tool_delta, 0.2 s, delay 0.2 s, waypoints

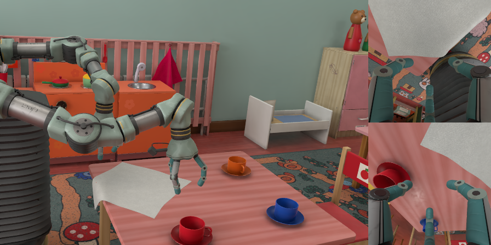R 47 562 1130, 15 99 -6, 42 -1 91, 80, tips 0 -48 146, 41 24 147, -41 24 146. L -252 570 1364, -3 100 1, 9 1 -100, 80, tips 0 51 147, 40 -23 147, -40 -23 147. Camera 1128, 3 31 95, 100 -8 0

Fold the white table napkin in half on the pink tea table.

R542559499503505540501t500499500i500500500m500500500 L500500500500500500499t500496500i502499500m499499500
